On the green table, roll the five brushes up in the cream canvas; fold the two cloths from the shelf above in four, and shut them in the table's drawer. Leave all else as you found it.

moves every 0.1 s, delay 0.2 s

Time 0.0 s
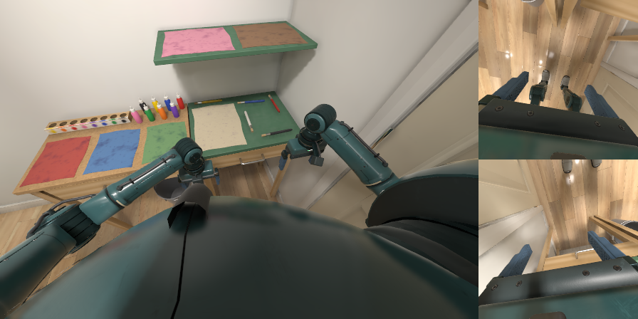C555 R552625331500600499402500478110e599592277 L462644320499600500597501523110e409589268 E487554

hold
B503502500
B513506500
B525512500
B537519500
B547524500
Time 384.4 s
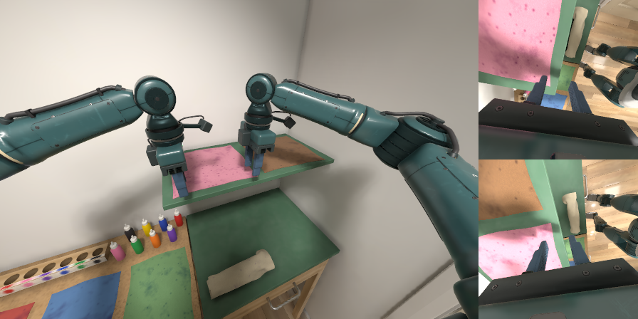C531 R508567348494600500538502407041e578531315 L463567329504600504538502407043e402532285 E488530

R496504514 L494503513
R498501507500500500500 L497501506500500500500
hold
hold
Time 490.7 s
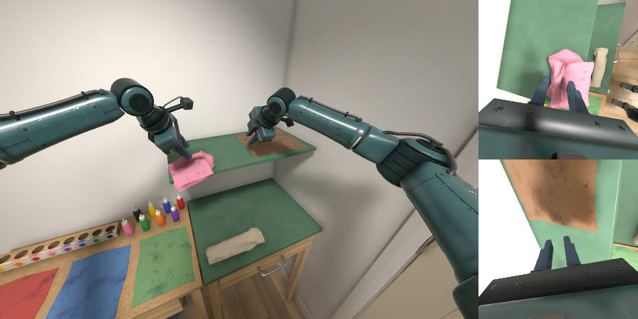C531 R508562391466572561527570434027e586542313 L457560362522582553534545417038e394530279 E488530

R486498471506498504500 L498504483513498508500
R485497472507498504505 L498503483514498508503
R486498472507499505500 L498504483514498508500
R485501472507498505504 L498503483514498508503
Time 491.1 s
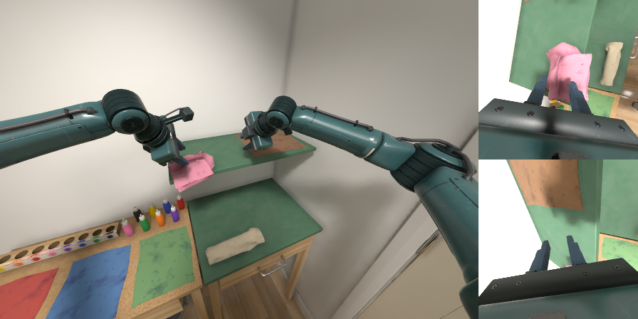C531 R502560379460563566525577441038e591543311 L456560355512573568530562428045e389530274 E488530

R486505473508498504500 L498504483513498508500
R485508473509498504500 L498504483513498508503
R485510473509498505500 L499507484513498508500
R486511474509498505505 L500510484514498507500e502505502
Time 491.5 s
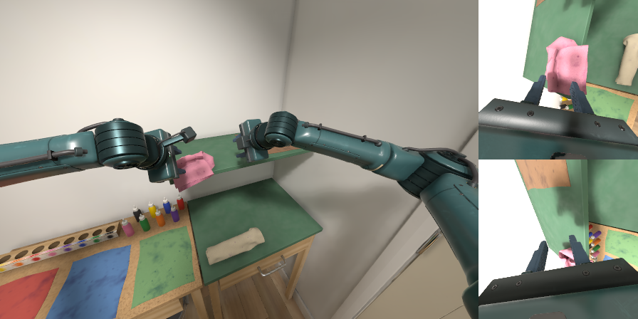C531 R496561367455552572521585451042e593548310 L455562348502558581524579443051e386531272 E488530

R486512474509497505500 L502513485514498507500e505509506
R486512475509497505500 L503515486514497507503e506515510
R485514477510498505500 L503518486514497507500e510518513
R485516481511499505500 L502519488514498507500
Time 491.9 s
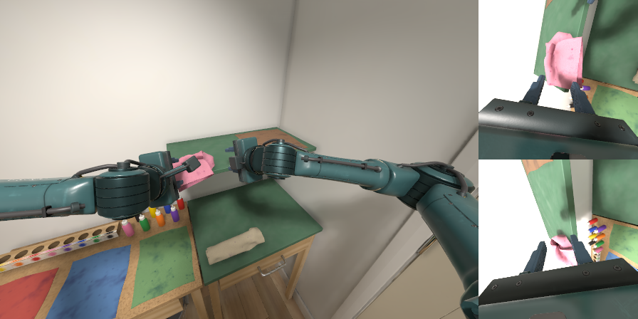C531 R490565357450540576516591462047e593553310 L456565342495542590517590459051e386533273 E488530

R486518485512499505500 L502520491513499506500
R487519489511499505503 L502520494511499505500
R490516493509500504500e492520498 L501516497508499503500
R494510496507500502500e494512499 L500511500506500502500
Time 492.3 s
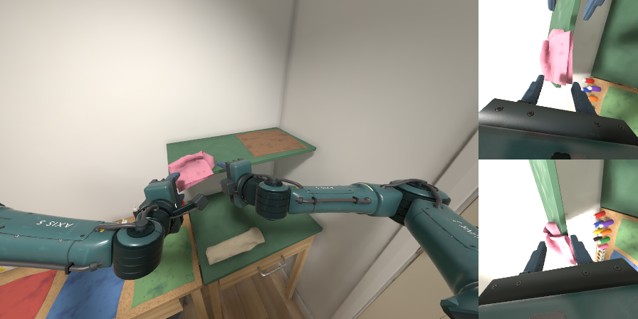C531 R484573348445522581509597479048e589567309 L457574336489521597508598480054e391544279 E488530

R497505498
L500502500
hold
hold
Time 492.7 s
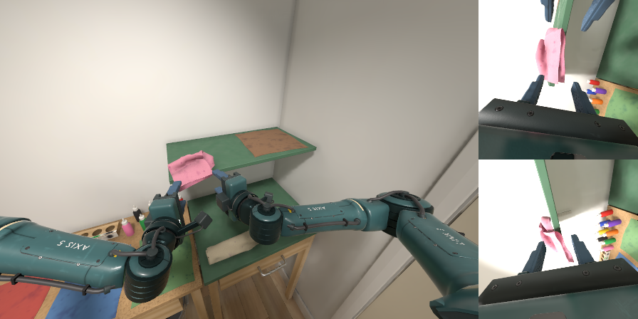C531 R481576347444514582506599487050e587570308 L457578336489514598506599487054e392547279 E488530

R499500502500500501500 L499501502500499500503
R498501505 L498502504
R496501509 L496503507500500501500
R495501512 L495503510500500501500e499496499
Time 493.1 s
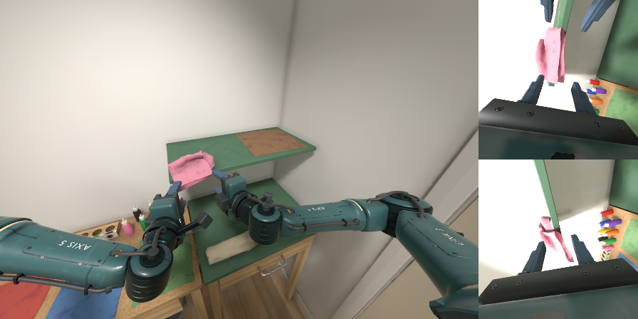C531 R481576348444514582505599487050e587570309 L457578336488513598506599487054e392547280 E488530

R493500514 L494501513
R493500515 L495500515
R493500515 L495500515
R493501514500500501497 L495500515
